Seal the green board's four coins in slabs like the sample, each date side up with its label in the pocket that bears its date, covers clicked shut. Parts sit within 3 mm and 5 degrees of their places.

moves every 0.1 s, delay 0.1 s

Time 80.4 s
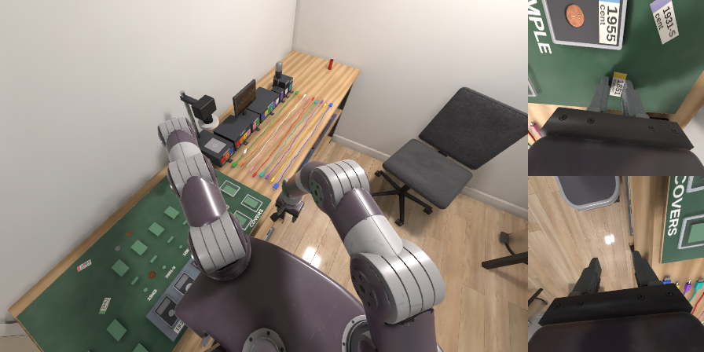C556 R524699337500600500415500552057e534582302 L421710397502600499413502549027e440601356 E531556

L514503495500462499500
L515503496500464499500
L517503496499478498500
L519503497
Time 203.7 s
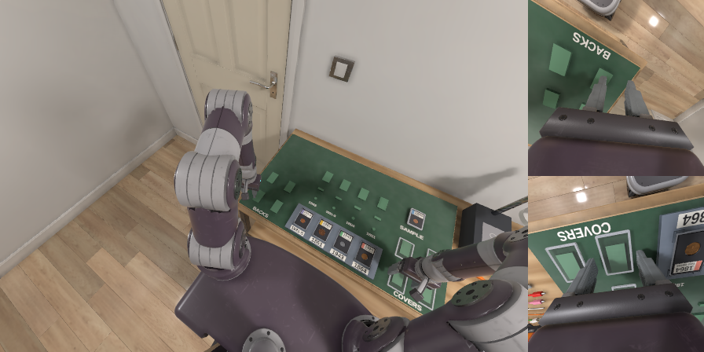C556 R622703278500600500416500554070e608578270 L482694360500600500401500515034e479569340 E531556

L491500503501492500500
L496499501501496500500
L499499500
hold
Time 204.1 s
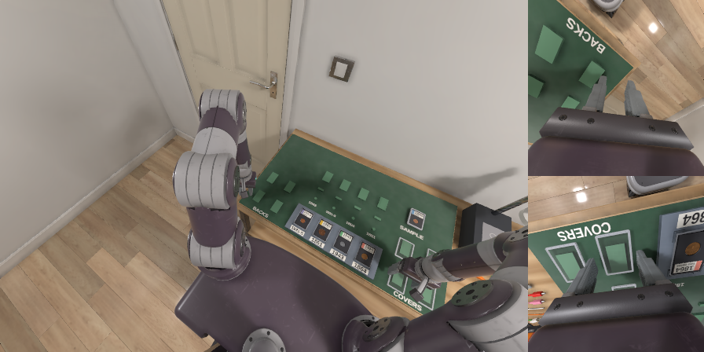C556 R622703278500600500416500554070e607578270 L479694361500600500400500507034e478570340 E531556

hold
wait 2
R498499499 L500499499
hold
hold
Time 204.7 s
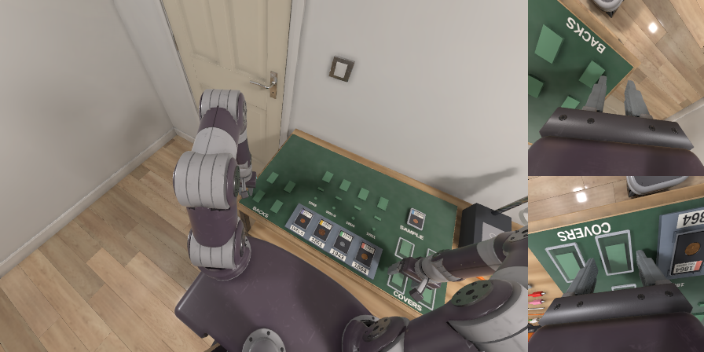C556 R621703278500600500416500554070e607578270 L479694361500600500400500507034e478570340 E531556

hold
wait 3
R499504499
R498509498500500499500
R498509498
